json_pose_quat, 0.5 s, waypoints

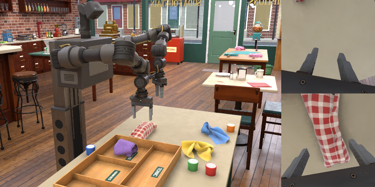R 445 -66 113, 1 1 -100, -100 -1 -2, 88. L 447 207 170, 1 -2 -100, -77 64 -3, 43. Base. Camera 1024 -1427 657, -38 88 -26, 92 40 0
{"right": {"position": [0.445, -0.066, 0.113], "rotation": [0.010, -0.710, 0.704, -0.001], "gripper": 0.088}, "left": {"position": [0.447, 0.207, 0.170], "rotation": [0.001, -0.424, 0.906, -0.014], "gripper": 0.043}, "base": [0.000, 0.000, 0.000]}

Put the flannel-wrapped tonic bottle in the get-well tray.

{"right": {"position": [0.448, -0.054, 0.111], "rotation": [-0.003, -0.710, 0.704, 0.001], "gripper": 0.091}, "left": {"position": [0.452, 0.228, 0.171], "rotation": [0.000, -0.384, 0.924, 0.000]}}
